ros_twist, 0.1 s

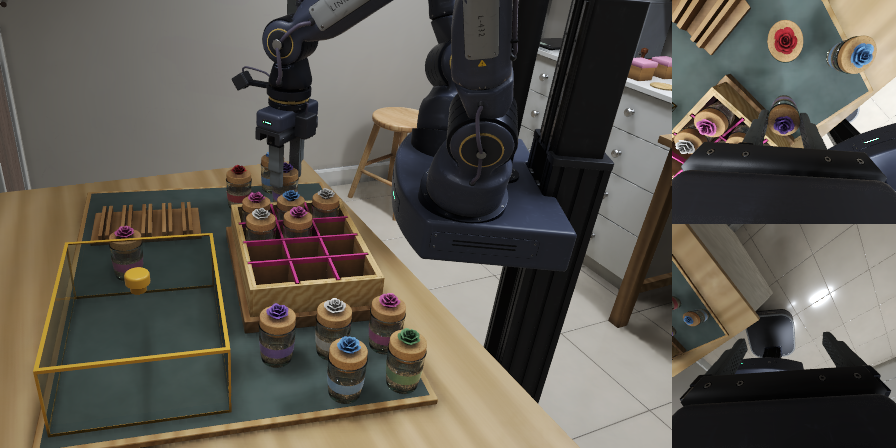R 414 -165 1124, 0 0 -100, 0 -100 0, 110. L 377 231 958, 0 0 -100, -46 -89 0, 44. Base. Camera 266 1158 1384, 2 -87 -48, -100 -6 7

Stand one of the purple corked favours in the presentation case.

right_twist: {linear: {x: 0.000, y: 0.000, z: 0.000}, angular: {x: 0.00, y: 0.00, z: 0.00}}
right_gripper: {position: 0.110}
left_twist: {linear: {x: -0.069, y: 0.084, z: 0.199}, angular: {x: 0.00, y: 0.00, z: 0.00}}
left_gripper: {position: 0.035}
cmd_vel: {linear: {x: 0.000, y: 0.000}, angular: {z: 0.00}}
